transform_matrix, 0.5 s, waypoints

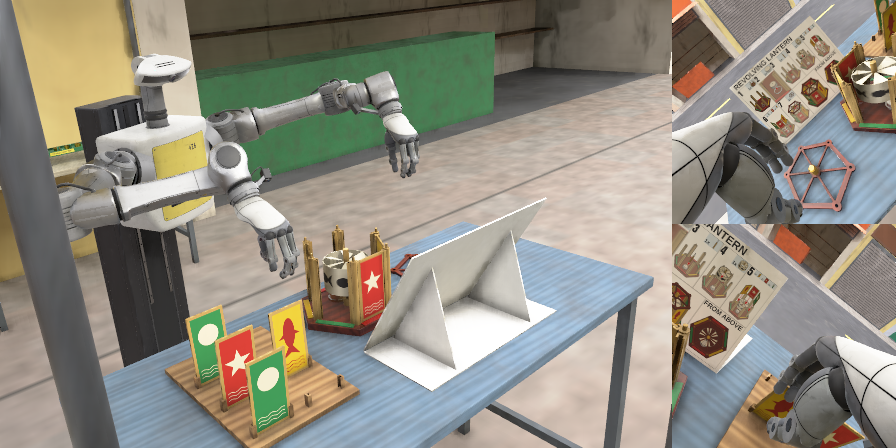R 689 -383 208, 5 -1 -100, 94 -35 5, 27, tips 15 29 134, 25 73 136, 7 72 135, -11 43 71. L 725 178 252, 0 0 -100, -82 57 0, 40, tips 14 -23 134, 26 -78 135, 7 -79 135, -11 -43 71. Base. Camera 1340 -1319 728, -45 82 -36, 89 46 -7
right matrix: 0.349 0.936 0.049 0.689 0.937 -0.350 -0.008 -0.383 0.010 0.049 -0.999 0.208; gripper: 0.027; thumb: 0.015 0.029 0.134; index: 0.025 0.073 0.136; middle: 0.007 0.072 0.135; ring: -0.011 0.043 0.071
left matrix: -0.569 -0.822 0.000 0.725 -0.822 0.569 -0.002 0.178 0.001 -0.001 -1.000 0.252; gripper: 0.040; thumb: 0.014 -0.023 0.134; index: 0.026 -0.078 0.135; middle: 0.007 -0.079 0.135; ring: -0.011 -0.043 0.071
base: 0.000 0.000 0.000

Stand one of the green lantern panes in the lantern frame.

right matrix: 0.387 0.922 0.002 0.603 0.922 -0.387 -0.001 -0.526 0.000 0.002 -1.000 0.193; thumb: 0.015 0.030 0.134; middle: 0.007 0.073 0.135
left matrix: -0.569 -0.822 0.001 0.725 -0.822 0.569 -0.001 0.178 0.000 -0.001 -1.000 0.252; thumb: 0.014 -0.022 0.134; index: 0.026 -0.079 0.135
